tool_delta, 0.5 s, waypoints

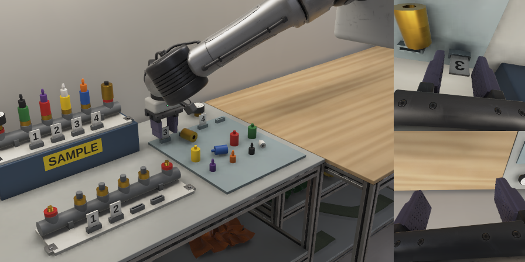R 310 371 1536, 0 100 0, -66 0 -75, 94. L -98 622 1274, 0 100 0, -77 0 -63, 42. Base. Camera 1428, 0 44 90, 100 1 0

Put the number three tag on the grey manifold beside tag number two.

R500500500 L500500500500500500459 B500500500
